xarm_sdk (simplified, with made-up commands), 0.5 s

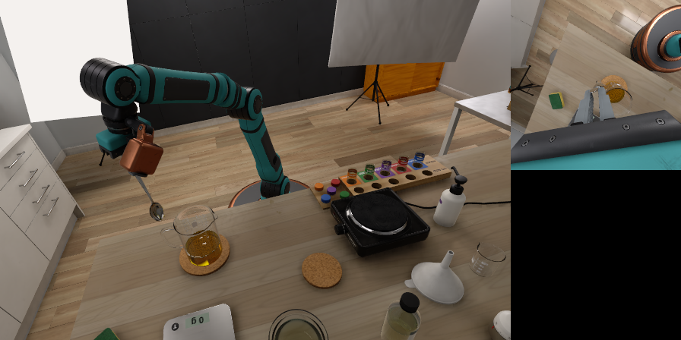R 529 -500 1234, -11 -15 -98, -63 78 -4, 11. Base. Camera 1166 -327 1603, -79 17 -59, 28 95 -12
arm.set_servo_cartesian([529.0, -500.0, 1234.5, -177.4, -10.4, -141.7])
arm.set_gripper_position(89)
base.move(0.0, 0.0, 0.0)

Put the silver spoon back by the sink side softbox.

arm.set_servo_cartesian([536.7, -595.3, 1187.5, -177.1, -5.0, -165.2])
arm.set_gripper_position(0)
base.move(0.0, 0.2, 0.0)
